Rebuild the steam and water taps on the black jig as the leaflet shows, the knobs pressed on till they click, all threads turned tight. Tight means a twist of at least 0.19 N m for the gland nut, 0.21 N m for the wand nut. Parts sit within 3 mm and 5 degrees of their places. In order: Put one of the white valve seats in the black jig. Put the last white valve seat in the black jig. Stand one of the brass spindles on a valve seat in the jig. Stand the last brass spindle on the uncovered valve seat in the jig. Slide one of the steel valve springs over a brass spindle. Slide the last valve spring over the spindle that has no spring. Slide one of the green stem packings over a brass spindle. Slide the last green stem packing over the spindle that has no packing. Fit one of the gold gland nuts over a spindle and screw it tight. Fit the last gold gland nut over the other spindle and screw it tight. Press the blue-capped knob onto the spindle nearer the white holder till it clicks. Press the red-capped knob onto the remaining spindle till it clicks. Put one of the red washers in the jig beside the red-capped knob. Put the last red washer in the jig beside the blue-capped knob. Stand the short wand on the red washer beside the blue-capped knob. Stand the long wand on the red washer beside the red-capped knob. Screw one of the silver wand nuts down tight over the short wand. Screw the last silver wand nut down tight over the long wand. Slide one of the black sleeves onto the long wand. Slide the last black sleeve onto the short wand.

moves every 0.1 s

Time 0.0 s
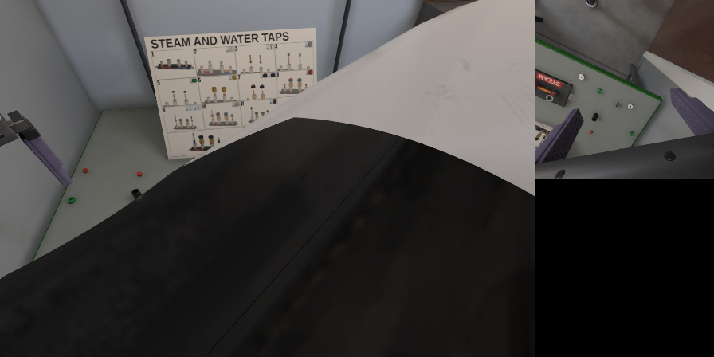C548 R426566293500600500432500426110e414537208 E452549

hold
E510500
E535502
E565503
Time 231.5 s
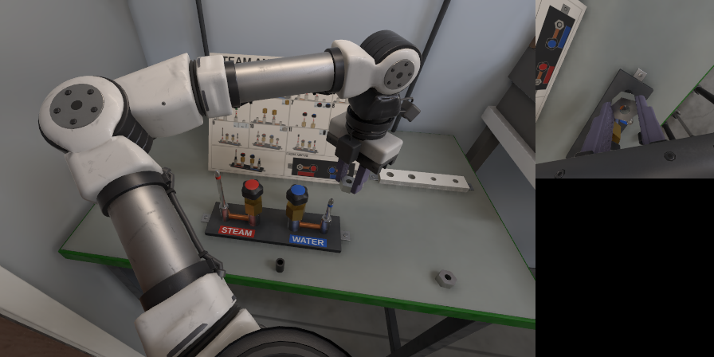C545 R538597336500600500564499423028e451548314 E508546

R482488487500468501500e484500488
R483492488500473501500e485499487
R487503491500484500500
R491512494
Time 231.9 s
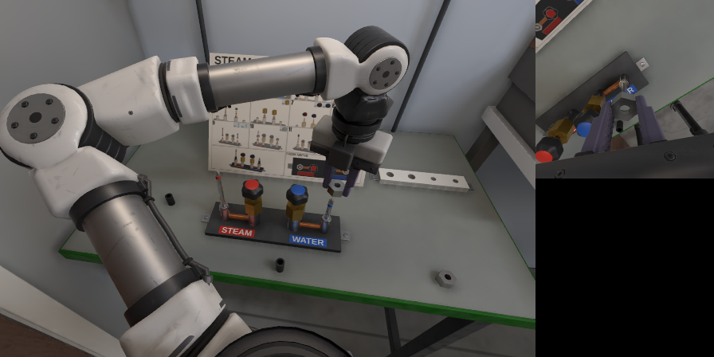C545 R531596331500600500585500448028e444548308 E508546

R496510497
R499504499
hold
hold
R500507501
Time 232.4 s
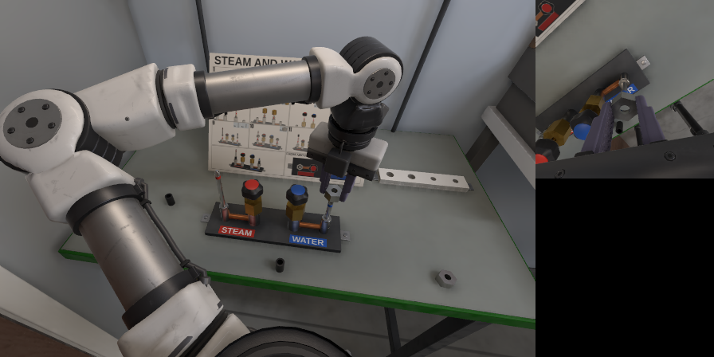C545 R530598331500600500585500447028e443549308 E508546

R500514501
R500515500
R500512500
R500513500
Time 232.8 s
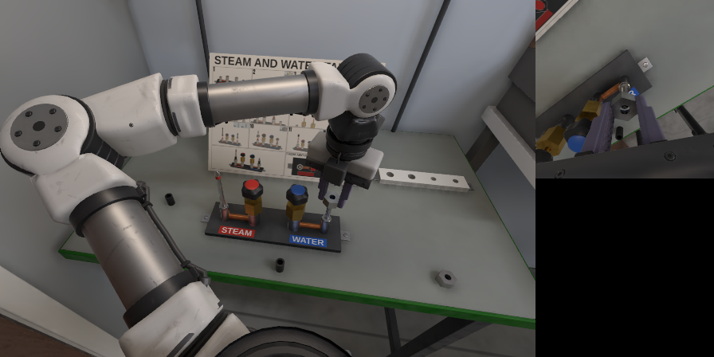C545 R530604331500600500585500447028e443551308 E508546

R500515500
R500520500
R500523500
R500521500
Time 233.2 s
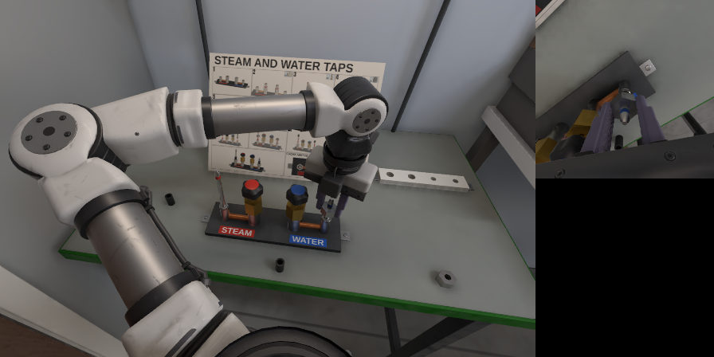C545 R530612331500600500585500447028e442554309 E508546

R500515500
R500510500
R500508499
hold
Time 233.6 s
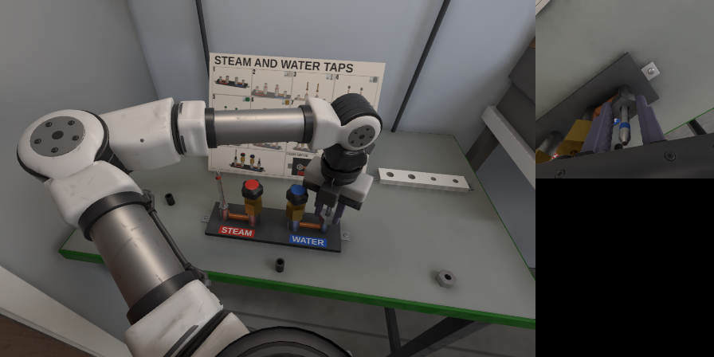C545 R530618331500600500585500447028e442557310 E508546

R500501500
hold
hold
R500500500500521500500
R500500500500543500500
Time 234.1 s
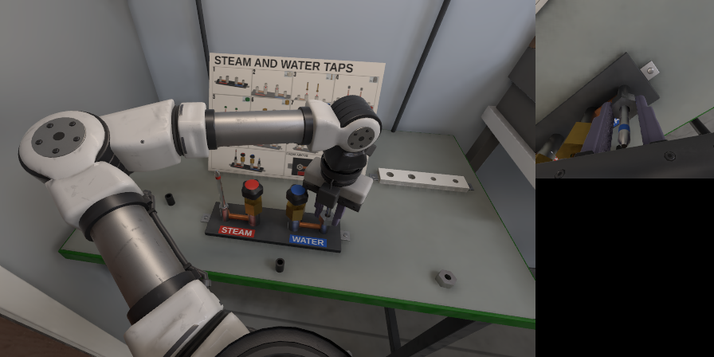C545 R530618331500600500579500438028e442558311 E508546

R500500500500552500500
R500500500500553500500
R500500500500553500500
R500500500500553500500e502520506
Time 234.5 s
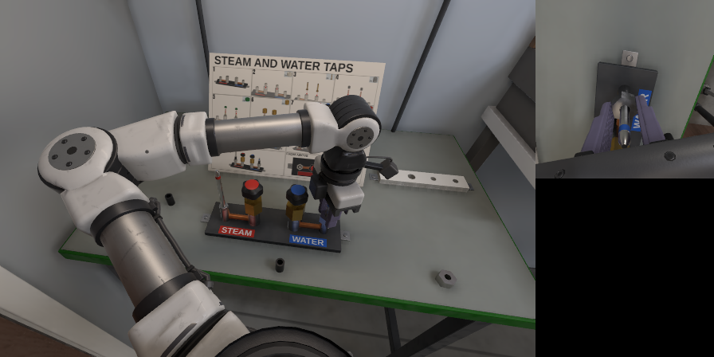C545 R530618331500600499513499401028e442565312 E508546

R500500500500553500500
R500500500500553500500
R500500500500552500500
R500500500500552500500e501508502
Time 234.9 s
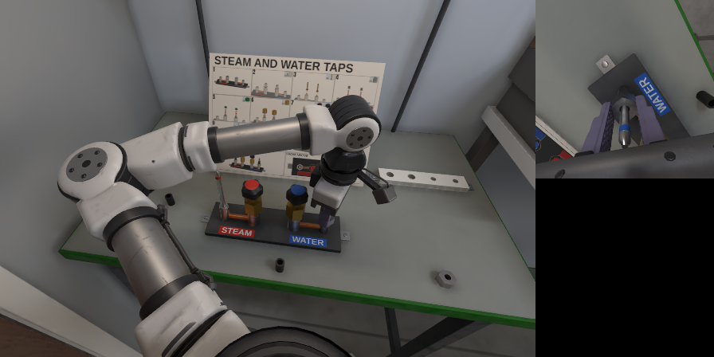C545 R530618331500600499440499420028e442572314 E508546

R500500500500553500500e499496499
R500500500500553500500
R500500500500553500500
R500500500500553500500e499496499
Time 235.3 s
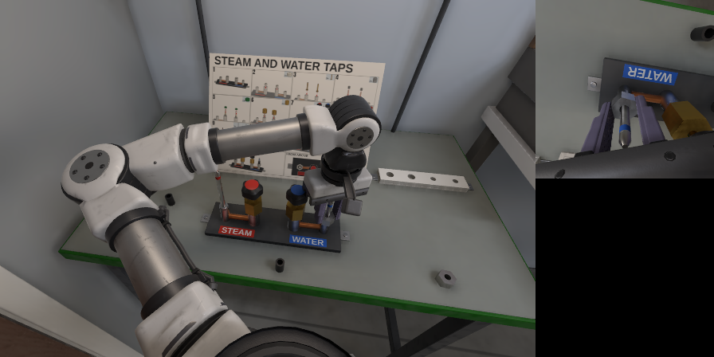C545 R530618331500600499401500486028e442573315 E508546

R500500499500553500500e499491498
R499500499500553500500
R499500500500553500500
R499500500500549500500
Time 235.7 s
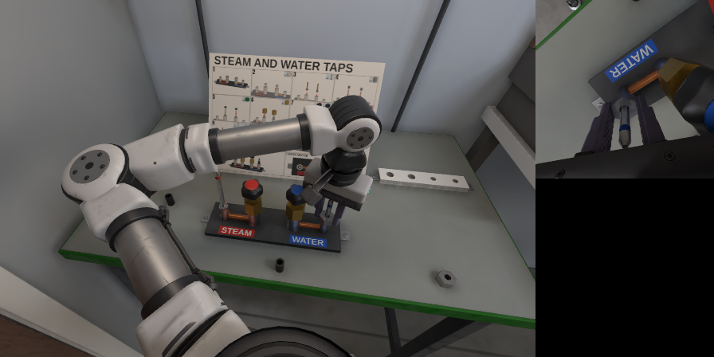C546 R530618331500600499420500560028e442573315 E508546

R499500500500531500500
hold
R499500500500502500500
hold
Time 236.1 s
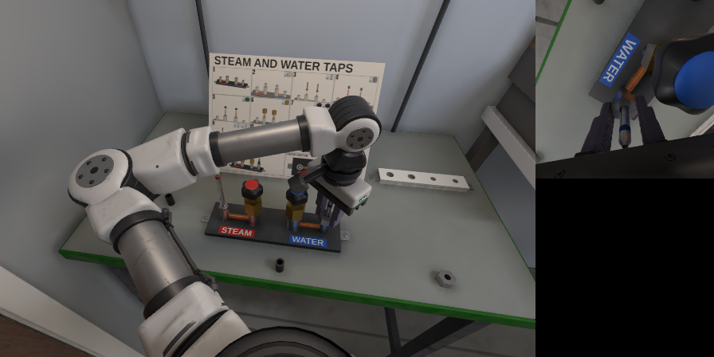C545 R531618331500600500439500579028e443576315 E508546

hold
R500500500
hold
hold
hold
R500500500500500500510
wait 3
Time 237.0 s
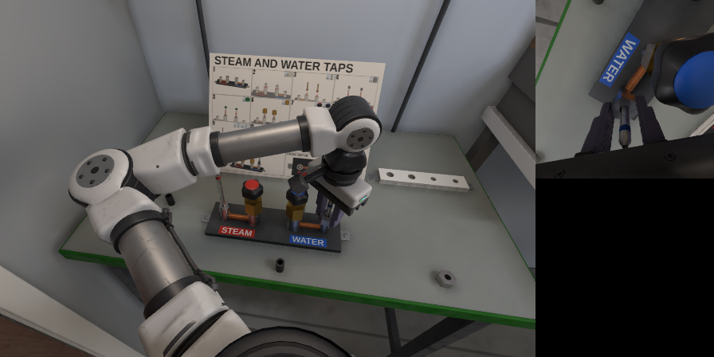C545 R531618331500600500439500579034e443576315 E508546

hold
hold
R500500500500499500500
R499500500500481500500
R499500500500459500500
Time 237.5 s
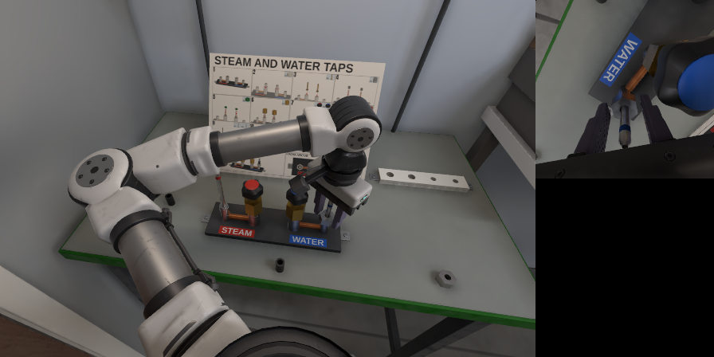C545 R531618331500600500431500573038e443575315 E508546

R499500499500446500500
R500500499500443500500
R500500500500443500500
R500500501500444500500
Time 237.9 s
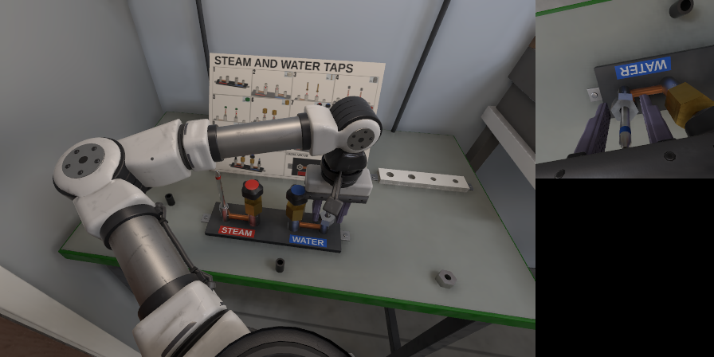C545 R530618331499600500400499500038e442568314 E508546

R500500500500444500500
R500500500500443500500
R500499500500443499500
R500499500500444499500
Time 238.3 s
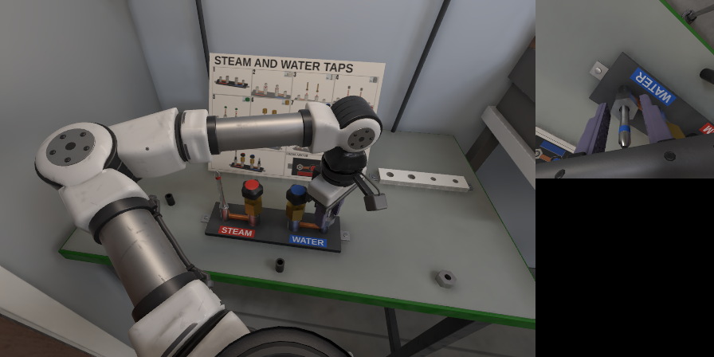C545 R530618331500600500433499426038e442561312 E508546

R500500500500444500500
R500500500500443500500
R500500500500443500500
R500500500500444500500e501491497
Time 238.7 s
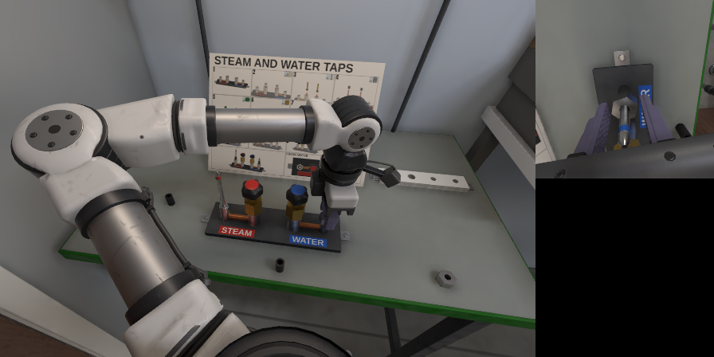C545 R530618331500600499510499400038e443553309 E508546

R500500500500444500500e500497499
R500500500500443500500e499504501
R500499500500443500500e499502500
R501499500500443500500e500499500
